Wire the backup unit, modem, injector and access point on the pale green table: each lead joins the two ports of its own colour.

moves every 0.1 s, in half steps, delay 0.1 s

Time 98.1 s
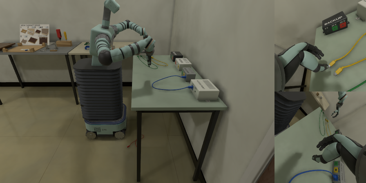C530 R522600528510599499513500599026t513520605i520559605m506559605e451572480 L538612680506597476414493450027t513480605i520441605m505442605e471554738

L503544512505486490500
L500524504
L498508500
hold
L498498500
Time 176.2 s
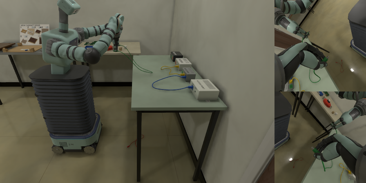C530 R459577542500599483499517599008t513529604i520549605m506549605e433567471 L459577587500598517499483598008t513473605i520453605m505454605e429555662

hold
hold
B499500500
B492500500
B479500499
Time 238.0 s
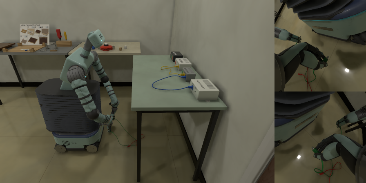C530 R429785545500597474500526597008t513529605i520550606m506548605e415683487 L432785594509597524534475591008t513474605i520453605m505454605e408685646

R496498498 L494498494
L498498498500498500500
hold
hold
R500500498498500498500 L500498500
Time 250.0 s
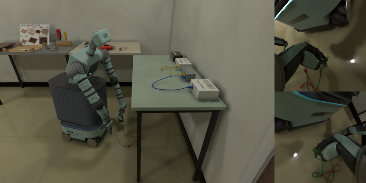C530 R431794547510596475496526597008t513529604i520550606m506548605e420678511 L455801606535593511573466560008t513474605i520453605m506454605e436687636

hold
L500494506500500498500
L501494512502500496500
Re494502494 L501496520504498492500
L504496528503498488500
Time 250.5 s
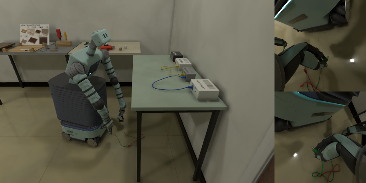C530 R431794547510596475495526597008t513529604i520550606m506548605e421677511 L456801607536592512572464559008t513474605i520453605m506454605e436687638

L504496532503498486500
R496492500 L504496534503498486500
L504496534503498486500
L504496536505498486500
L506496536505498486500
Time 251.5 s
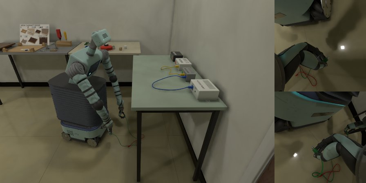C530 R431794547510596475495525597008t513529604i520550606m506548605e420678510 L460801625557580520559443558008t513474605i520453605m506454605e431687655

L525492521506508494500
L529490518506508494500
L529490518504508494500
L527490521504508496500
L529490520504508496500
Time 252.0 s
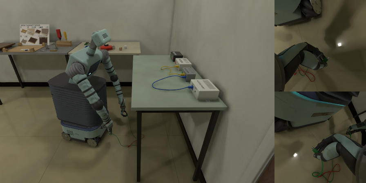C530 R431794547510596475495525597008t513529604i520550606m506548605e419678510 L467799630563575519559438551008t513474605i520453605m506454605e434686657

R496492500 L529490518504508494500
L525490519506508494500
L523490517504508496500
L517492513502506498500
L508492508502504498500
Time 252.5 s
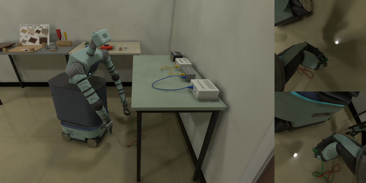C530 R431794547509596475495526597008t513529604i520550606m506548605e419678509 L475798636567572517560433544008t513474605i520453605m506454605e438684658

L504494504
hold
hold
hold
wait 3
R498492502
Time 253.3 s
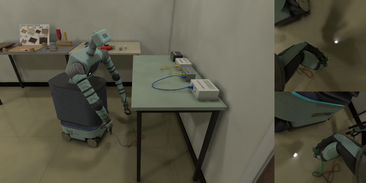C530 R431793547510596475495526597008t513529604i520550606m506548605e419678509 L477797637568571516560432542008t513474605i520453605m506454605e439684658

Lt502487496i499504499m499507496
R496494500
hold
hold
L494496496498498500500
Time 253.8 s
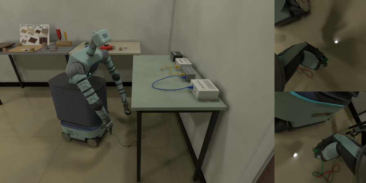C530 R431793547510596475495525597008t513529604i520550606m506548605e418678508 L477797637568571516560432542008t514474605i520453605m505454604e439684658

R496494500498498498500 L487496491498496502500
L477496485496492504500
R496494500500500500500 L467498480494488506500
L460500474494486506500
L458500470494484508500
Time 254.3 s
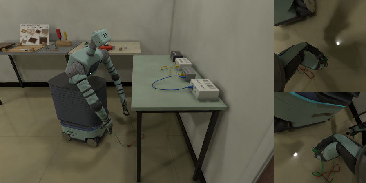C530 R431793547510596474495526596008t513529604i520550606m506548605e417679507 L471798633564574519560436549008t514474605i520453605m505455604e437685659

R498496500 L456500472492482508500t500487496i499505498
L456500472492484506500
L460500474492486506500
L467500478492488506500
L475500483494490504500
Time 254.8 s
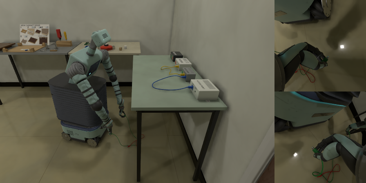C530 R431793546510596475495526596008t513529604i520550606m506548605e418678508 L460799626556580523555444562008t514474605i520453605m505455604e430687658

L483498489498494502500
hold
hold
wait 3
Lt499487496m500506497
L500498500
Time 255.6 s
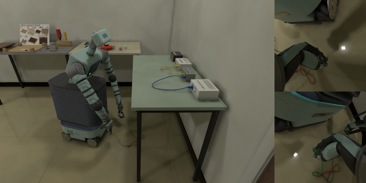C530 R431793546510596475495526596008t513529604i520550606m506548605e418678508 L457800624553581523554446565008t514474605i520453605m505455604e428688657

hold
hold
hold
hold
B500499502
R498494502500502498500 B499497504
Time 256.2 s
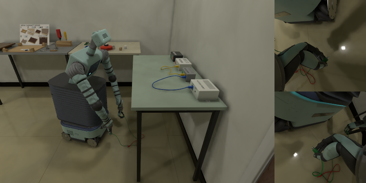C530 R431793546510596474495526596008t513529604i520550606m506548605e418678508 L457800624553581523554446565008t513474605i520453605m506454605e428688657

R498494504 B499494507
R498494504500504500500 B498493509
R498496506500506500500 B498491511
R498496506500506500500 B498490512
R498494504500506500500 B498489514
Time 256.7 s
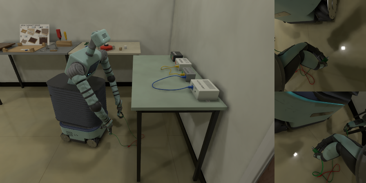C530 R431793547510596474495526596008t513529604i520550606m506548605e416680506 L454800624553581525552446566008t513474605i520453605m506454605e425688656

R500494506500506498500 B497488516
R498496506500506498500 B497487517
R498496508500506500500 B497486518
R500496508500508500500 B497485519
R500496508500508500500 B496484519
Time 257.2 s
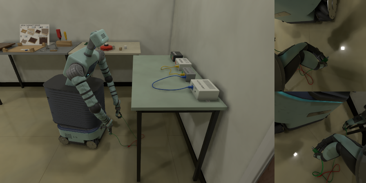C530 R431793547510596474495526596008t513529604i520550606m506548605e416681503 L449800623551581528547446569008t513474605i520453605m506454605e418688654

R500494506500508500500 B496484520
R498494506500508500500 B497485520
R498496508500508500500 B497485519
R500496508500508498500 B497485518
R500496506500508498500 B497486518
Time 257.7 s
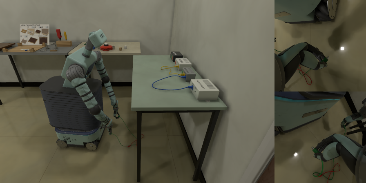C530 R431793547510596474495527596008t513529604i520550606m506548605e416683500 L443800622548581532542446573008t513474605i520453605m506454605e409688650

R500496504500508500500 B497487517
R500496506500506500500 B497487516
R500496506500506500500 B497488515
R498496504 B498490513
R498496504500504498500 B498492511
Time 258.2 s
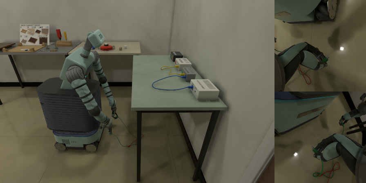C530 R430793546510596474495527596008t513529604i520550606m506548605e416684498 L438800621546581535537446575008t513474605i520453605m506454605e402688647

R500496502500504500500 B498493509
R500496502500502500500 B499495506
B499497504
R498496502500502500500 Lt501487497 B500498502
hold
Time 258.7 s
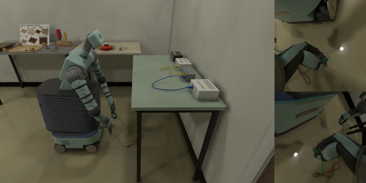C530 R430793546510596474495527596008t513529604i520550606m506548605e416684497 L435800621545581536536446576008t513474605i520453605m506454605e399688645

hold
hold
hold
R498494498 L498494494500498500500
R498494498500498498500 L497492486498496502500
R498494498 L497488474496492504500
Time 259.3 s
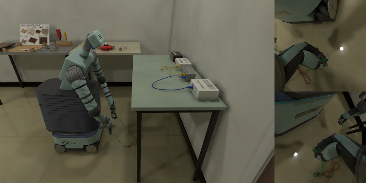C530 R430793546510596474495527596008t513529604i520550606m506548605e416684496 L435800620545581537535446577008t513474606i520453605m506454605e399688645

R498494498498498498500 L494484464494488506500
R498494496498496498500 L492482456492488506500
R498492496498496498500 L491482452490486507500
R498490496498496498500 L491482452490486509500
R496490496498496498500 L493480450490486509500
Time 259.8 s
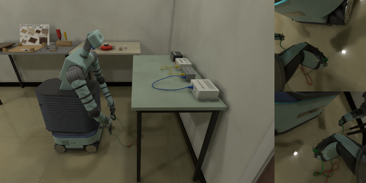C530 R430792545512595473493528596008t513529604i520550606m506548605e415684495 L434797610536586536529453583008t513474606i520453605m506454605e397689644

R496490496498494496500 L493480450490486507500
R498490494498494496500 L491482452492486506500
R498492494 L491482452490486507500
R496492496500496498500 L493482450490486507500
L494482456490486507500
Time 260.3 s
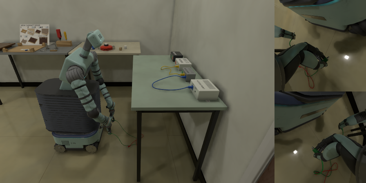C530 R430791544516595472490530595008t513529604i520550606m506548605e414684492 L431793596525591532521462590008t513474606i520453605m506454605e395690640

R498494498498498498500 L492484460492488504500
R498494498498498498500 L494488472494492502500
R498494498 L497492482496496502500
R498496498500498500500
L500496498t502487496i499503499
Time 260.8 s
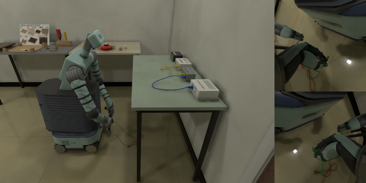C530 R430790544518594471488531594008t513529604i520550606m506548605e414684491 L430790587518594528514469594008t513474606i520453605m506454605e394690636

hold
hold
hold
hold
R500498500
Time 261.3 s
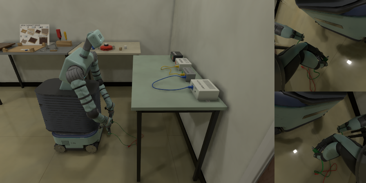C530 R429790543518594472487531594008t513529604i520550606m506548605e414684491 L430790587518594528514469594008t514473605i520452605m506454605e394690636

hold
R500498500
Lt499487496i499505498
hold
hold
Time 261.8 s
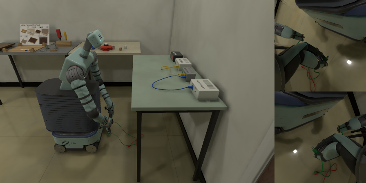C530 R430790543518594472487531594008t513529604i520550606m506548605e414684491 L430790587518594528514469594008t514473605i520452605m506454605e394690636

R510514501498500496500 L510516501502500498500
R522534501498498492500 L520534503502502494500
R524540501498496492500 L524540505502502492500
R516540501 L524540503502502494500
R520530501498498494500 L522532503502502494500
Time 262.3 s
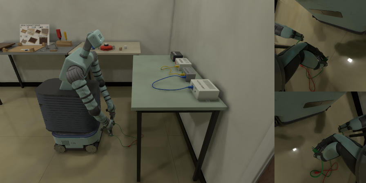C530 R434798543522593470487533593008t513529604i520550606m506548605e415685500 L434798588522593529513467594008t514473605i519452605m506454605e400690629

R524510501498500492500 L514512505502500494500
L504498504
L498496502502500500500
hold
hold
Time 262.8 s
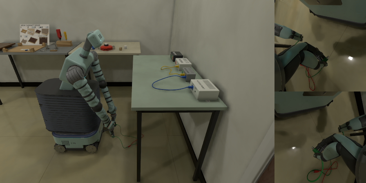C530 R437801544525592470488534593008t513529604i520550606m506548605e416685513 L437801588525592530513466593008t514473605i519452605m506454605e407688620

R498494498
hold
hold
L496492498
hold
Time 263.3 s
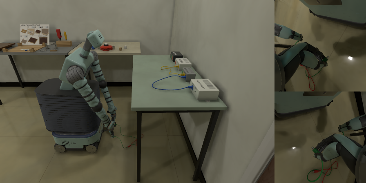C530 R437801543525592470488534593008t513529604i520550606m506548605e416685513 L437801588525592530513466593008t514473605i519452605m506454605e407688619

hold
hold
R492494500500502502500 L496494504500500502500
R486492501498504504500 L492492508500502504500
R480488499498510506500 L485490517502504506500
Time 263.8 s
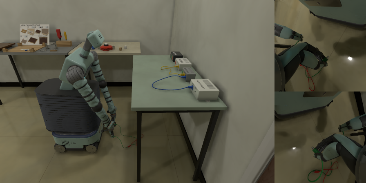C530 R436801544524592469488534593008t513529604i520550606m506548605e416685513 L436801588524592530513466593008t514473605i519452605m506454605e406688621

R474484497498516506500 L479486523504504508500
R470484496496518508500 L476484529504504508500
R468484496497520510500 L474486532505506510500
R468484496497520512500 L474488530505506510500
R472486498499518510500e479506479 L477488525505504510500t498487496i500504499
